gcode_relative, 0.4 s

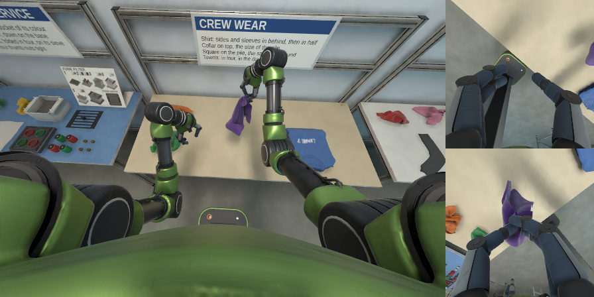R 688 -99 1257, 0 0 -100, -64 -77 0, 0, tips 0 -10 141, 12 -8 142, -12 5 146. L 463 178 1202, 0 0 -100, 59 -81 0, 41, tips 0 29 146, 12 -28 146, -12 -29 146. Base. Head 3 63. Camera 97 5 1820, 45 2 -89, 5 -100 0

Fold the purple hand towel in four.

T1 G91 G1 X0.7 Y-0.6 Z-0.3
T2 G91 G1 X0.6 Y-0.7 Z-0.1 A0.0 B0.0 C0.0 S40.6
